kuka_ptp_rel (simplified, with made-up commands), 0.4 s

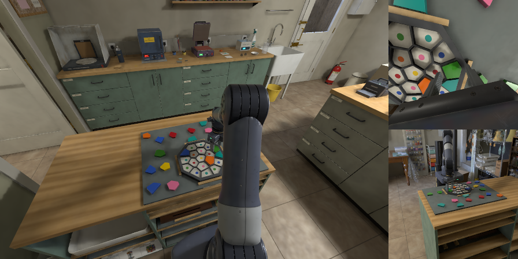R joints 18 43 81 0 56 -46, 525 -154 903, 0 -1 -100, 47 -88 1, 57. Torso joints 499. Base. Camera 22 128 1532, 72 -22 -66, -29 -96 0

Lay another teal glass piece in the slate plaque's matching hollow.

PTP_REL {A1 1.81, A2 3.44, A3 -10.21, A4 -0.31, A5 4.33, A6 12.24}
GRIP(70.3)
